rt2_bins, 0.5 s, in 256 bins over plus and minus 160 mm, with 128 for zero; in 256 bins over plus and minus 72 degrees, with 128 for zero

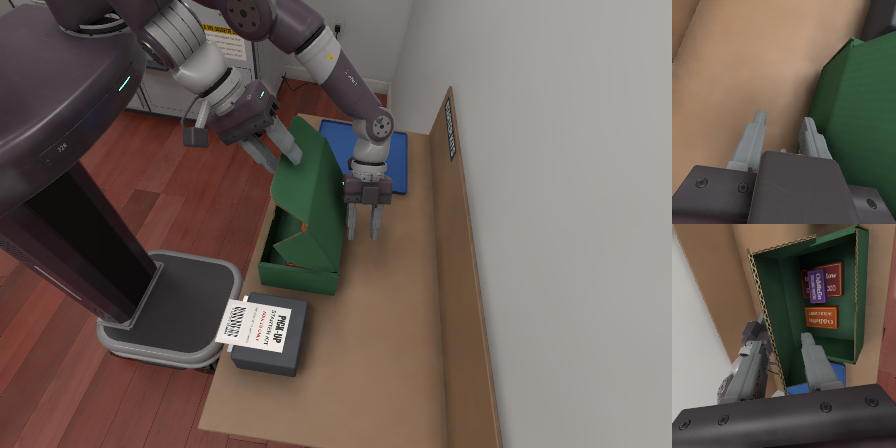R 441 -7 264, 60 0 -80, -80 -1 -60, 40. L 605 2 80, 10 -54 -84, -98 -18 0, 40. Base. Camera 547 -401 656, 0 58 -81, 98 14 10

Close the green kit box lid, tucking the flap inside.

0 130 128 127 128 128 128 147 130 128 127 128 128 128 147 129 128 128
